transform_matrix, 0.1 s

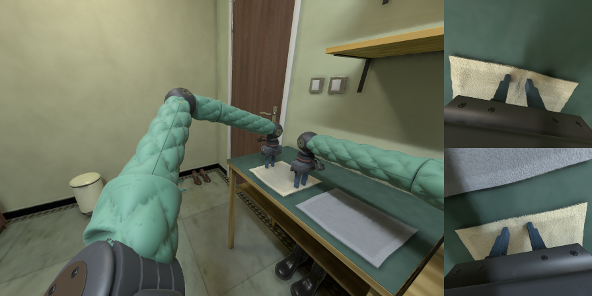R 791 382 15, 0 0 -100, -98 17 0, 37. L 830 586 15, 0 1 -100, 98 -18 0, 32. Base. Camera 117 81 452, 55 75 -37, 80 -59 0
right matrix: -0.175 -0.985 -0.002 0.791 -0.985 0.175 0.001 0.382 0.000 0.003 -1.000 0.015; gripper: 0.037
left matrix: 0.180 0.984 0.005 0.830 0.984 -0.180 0.007 0.586 0.008 0.003 -1.000 0.015; gripper: 0.032
base: 0.000 0.000 0.000

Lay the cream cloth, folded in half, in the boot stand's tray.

right matrix: -0.174 -0.985 -0.003 0.791 -0.985 0.174 0.001 0.382 0.000 0.004 -1.000 0.013; gripper: 0.028
left matrix: 0.180 0.984 0.004 0.829 0.984 -0.180 0.007 0.587 0.007 0.002 -1.000 0.012; gripper: 0.023
